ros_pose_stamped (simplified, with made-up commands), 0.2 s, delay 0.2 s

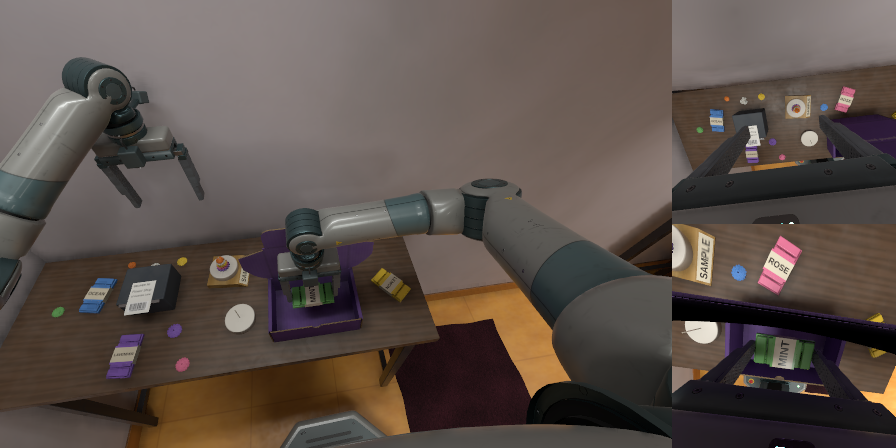R 473 -13 103, 0 1 -100, -2 -100 -1, 105. L 665 282 312, 0 0 -100, 0 -100 0, 128. Base. Camera 132 -13 804, 62 -11 -78, -18 -98 0
right_pose: {position: {x: 0.4730, y: -0.0129, z: 0.1032}, orientation: {x: -1.000, y: 0.012, z: 0.000, w: 0.003}}
right_gripper: {position: 0.1046}
left_pose: {position: {x: 0.6655, y: 0.2818, z: 0.3118}, orientation: {x: -1.000, y: 0.000, z: 0.001, w: 0.000}}
left_gripper: {position: 0.1280}
base: {forward: 0.0000, left: 0.0000, turn_left: 0.000}

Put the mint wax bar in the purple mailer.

right_pose: {position: {x: 0.4735, y: -0.0142, z: 0.0578}, orientation: {x: -1.000, y: 0.008, z: 0.002, w: -0.001}}
right_gripper: {position: 0.1010}
left_pose: {position: {x: 0.6466, y: 0.2431, z: 0.2651}, orientation: {x: -0.985, y: 0.164, z: -0.053, w: -0.033}}
